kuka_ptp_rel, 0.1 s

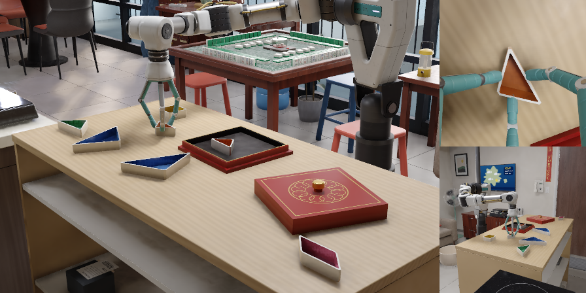R joints 78 41 -71 69 -104 96 77, 642 -249 29, 0 0 -100, -63 78 0, 34, tips 0 -22 197, 21 13 199, -20 11 199. Torso joints 369. Base. Camera 1428 1460 652, -47 -81 -35, -86 50 -1

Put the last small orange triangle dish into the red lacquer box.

PTP_REL {A1 0.62, A2 0.16, A3 0.18, A4 0.35, A5 0.27, A6 0.78, A7 0.18}
GRIP(46.1)
